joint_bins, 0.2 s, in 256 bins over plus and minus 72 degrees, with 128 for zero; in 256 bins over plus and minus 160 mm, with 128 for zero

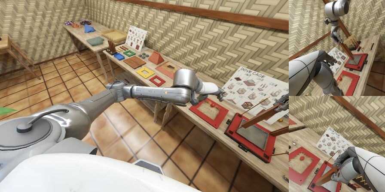R joints 109 102 -125 128 55 -58 90, 555 -495 360, -2 2 -100, 86 -51 -3, 19, tips 15 33 136, 26 68 137, 7 68 137, -11 81 131. L joints 57 19 -60 118 33 -63 36, 515 -199 327, 14 -31 -94, -40 85 -34, 104, tips 9 10 133, 25 -112 135, 6 -113 135, -11 -113 131. Torso joints 820. Base. Camera 129 21 734, 61 20 -77, 31 -95 0

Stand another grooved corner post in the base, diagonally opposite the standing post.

111 125 134 127 116 134 138 10 128 128 128 128 128 128 128 128 128 128 128 128 128 128 128 128 128 128 128 255 128 128 128 128 128 128 128 128 128 128 128 128 128 128 128 128
